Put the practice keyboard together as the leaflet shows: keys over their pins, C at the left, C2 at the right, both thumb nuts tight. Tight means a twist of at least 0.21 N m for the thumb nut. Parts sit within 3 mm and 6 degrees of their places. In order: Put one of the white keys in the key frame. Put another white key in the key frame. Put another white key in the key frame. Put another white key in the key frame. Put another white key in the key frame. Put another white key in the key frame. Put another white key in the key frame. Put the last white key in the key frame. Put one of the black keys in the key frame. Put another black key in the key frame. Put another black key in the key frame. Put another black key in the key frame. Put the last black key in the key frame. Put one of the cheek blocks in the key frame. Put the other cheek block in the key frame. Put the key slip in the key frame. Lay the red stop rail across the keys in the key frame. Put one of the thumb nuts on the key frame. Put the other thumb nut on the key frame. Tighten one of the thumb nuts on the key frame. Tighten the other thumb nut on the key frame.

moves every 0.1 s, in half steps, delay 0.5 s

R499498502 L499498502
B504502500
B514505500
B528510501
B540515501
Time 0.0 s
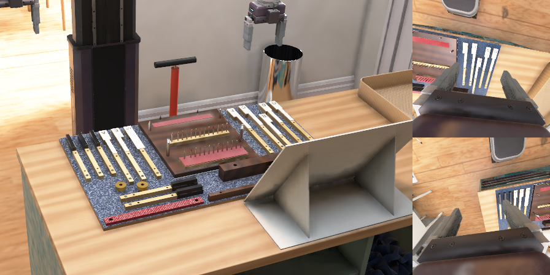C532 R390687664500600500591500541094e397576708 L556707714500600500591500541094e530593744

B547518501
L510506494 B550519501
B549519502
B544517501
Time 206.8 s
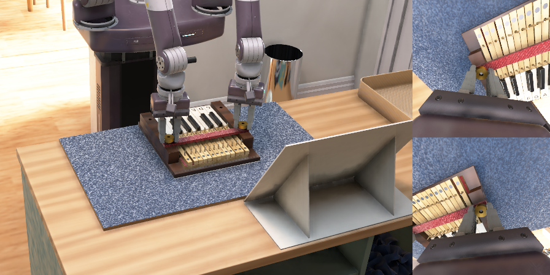C532 R491747640500600500403500477026e469632673 L543746662501600500401501515026e532633704

R499498502500594500500 L500498500500594500500
R499498502500606500500 L500498500500608500500
R499498502500610500500 L499498502502610501500
R499498502500610500500 L499498502502610501500
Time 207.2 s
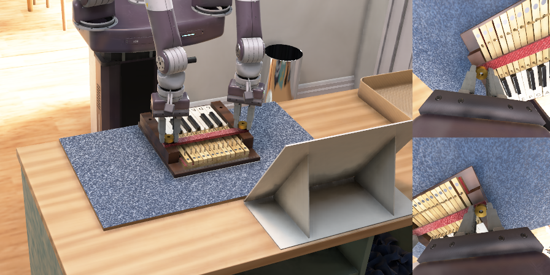C532 R491747640500600500400500492026e469632673 L543746662501600500404501529025e533633703

R499498502500612500500 L499498502502612501500
R498498503500612500500 L499498502503612499500
R498498504500610500500 L498498504503610499500
R498498504500610500500 L498498504503610499500
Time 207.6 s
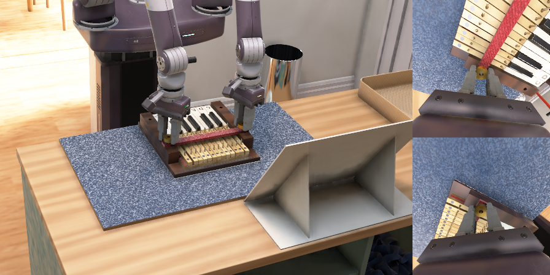C532 R492747640500600500422500563026e469632673 L543746662501600500451501587025e533633703

R498498504500612500500 L500498504503612499500
R498498504500612500500 L500498504503612499500
R498498504500610500500 L500498504501612498500
R497498505500610500500 L500498504501610498500
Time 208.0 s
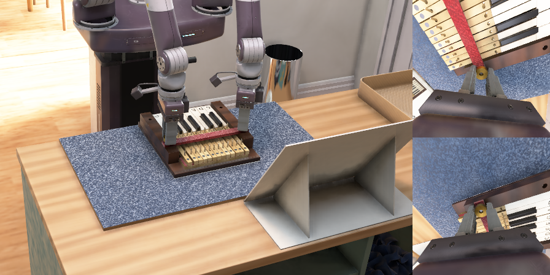C532 R492747640500600500495500600026e469632673 L543746662501600499532500595025e533633703

R497498505500612500500 L500498504501610498500
R499498506501612498500 L502498505501612498500
R500498504501610498500 L502498505501612498500
R499498502500610500500 L502498505502610496500
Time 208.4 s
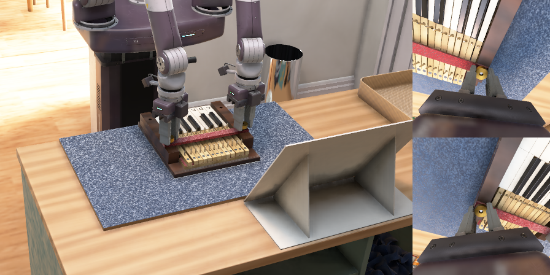C532 R492747640500600500578500563026e469632673 L543746662500600499596500529025e533633703

R499498502500612500500 L502498505502610496500
R499498502500612500500 L503498504501612498500
R499498502500610500500 L503498504501612498500
R498498504500610500500 L503498504501610498500
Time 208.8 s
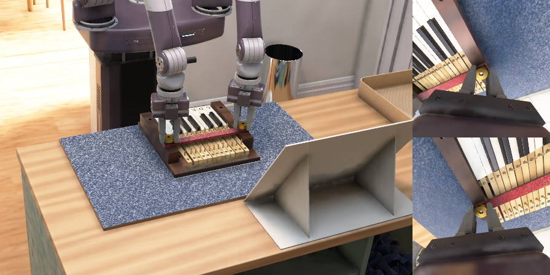C532 R491747640501600500600499494025e468632673 L543746662500600499590500457025e533633703

R498498504500612500500 L503498504501610498500
R498498504500612500500 L503498504501612498500
R500498504500610500500 L503498502501612498500
R500498504500598500500 L503498502501598498500
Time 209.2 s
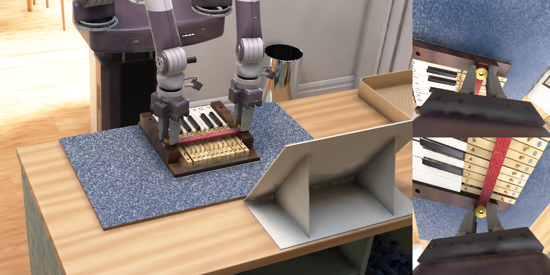C532 R492747640501600500563499422025e468632673 L542746662500600499529499404025e533633703

R500498504500578500511 L504498502501576498511
R500498504500548500500 L504498502501548498500
R501498503500520500500 L502498501499520497500
hold
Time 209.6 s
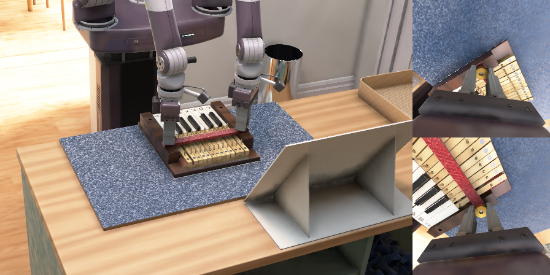C532 R492747640500600499484499401025e469632673 L542746662500600499448499415025e533633703

L499500502500500500500
R497498501500482500500 L499498502500484500500
R499498502500458500500 L499498502500458500500
R499498502500430500500 L499498502500430500500
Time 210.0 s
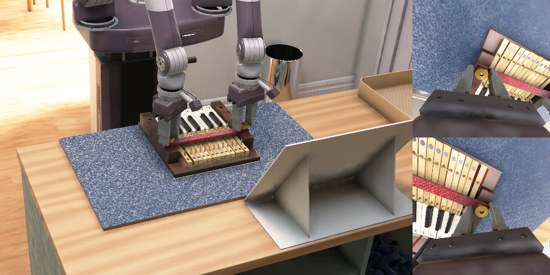C532 R492747640500600500447500415036e469632673 L543746662501600499419500441036e533633703

R499498502500406500500 L501498503500406500500
R499498502501394498500 L501498503498394499500
R499498502501390498500 L499498502498390499500
R499498502500388500500 L499498502500388500500
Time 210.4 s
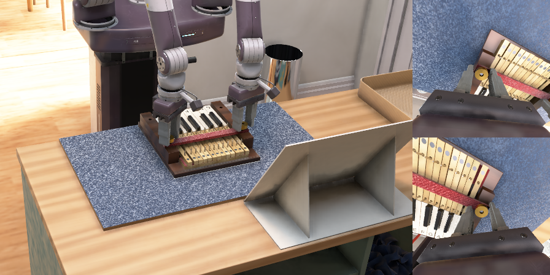C532 R492747640500600500460500408036e469632673 L543746662501600499429500430036e533633703

R499498502498388499500 L499498502500388500500
R499498502500390500500 L499500502498390499500
R499498502500390500500 L499500502498390499500
R501498503500388500500 L499498502499388502500
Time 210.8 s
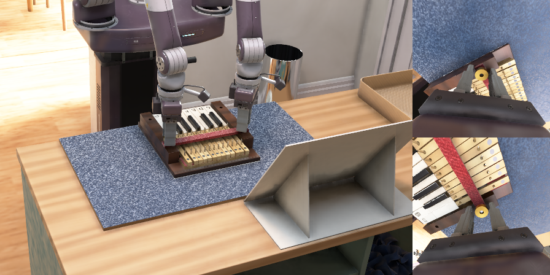C532 R492747640500600500534500406036e468632673 L543746662501600499497499400036e533633703

R499498502500390500500 L499498502499388502500
R499498502500390500500 L499498502500390500500
R499500502500390500500 L499498502500390500500
R499500502500388500500 L499498502498390499500
